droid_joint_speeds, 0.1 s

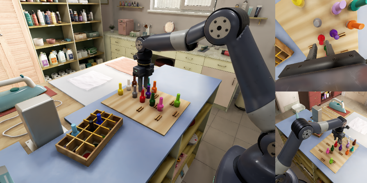R joints 7 47 57 0 77 -3, 621 -71 105, 0 1 -100, -8 -100 -1, 30. Torso joints 530. Base. Camera 205 499 492, 53 -68 -51, -78 -63 2

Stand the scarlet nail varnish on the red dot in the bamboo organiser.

[-0.01, 0.10, 0.05, 0.00, -0.16, 0.01, 0.72, 0.000, 0.000, 0.000, 0.00]
